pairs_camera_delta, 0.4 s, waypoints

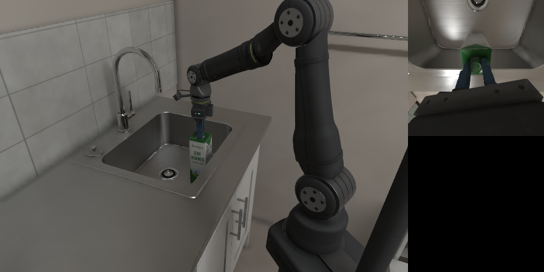R -13 -12 1086, 0 86 50, 15 -50 85, 26. Camera 783, 0 -86 -50

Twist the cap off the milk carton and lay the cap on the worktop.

position x=+20 y=+10 z=-4 rotation rx=+0.6 ry=+0.2 rz=+1.8 grip=-26
